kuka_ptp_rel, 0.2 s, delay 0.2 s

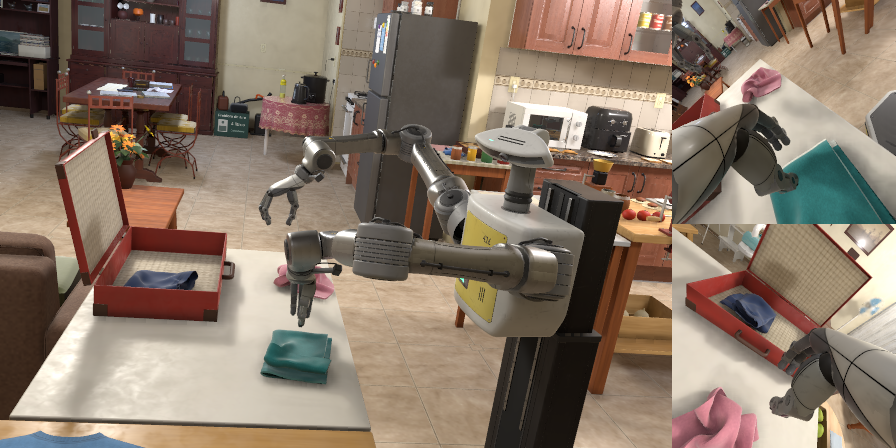R joints 58 110 -62 103 -85 47 -160, 536 -518 191, 0 0 -100, 99 -11 0, 44, tips 14 21 134, 25 81 135, 7 81 135, -11 81 131. L joints 95 33 -91 108 104 -40 -17, 518 -110 68, 2 8 -100, 23 97 8, 44, tips 14 -21 134, 25 -81 135, 7 -81 135, -11 -82 132. Torso joints 605. Base. Camera 831 1331 762, -24 -93 -29, -97 21 11

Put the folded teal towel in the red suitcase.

R: PTP_REL {A1 -0.02, A2 0.00, A3 -0.03, A4 -0.04, A5 0.05, A6 -0.05, A7 -0.07}
R: GRIP(43.2)
L: PTP_REL {A1 0.18, A2 -0.06, A3 -0.29, A4 0.24, A5 -0.61, A6 0.26, A7 0.57}
L: GRIP(44.6)
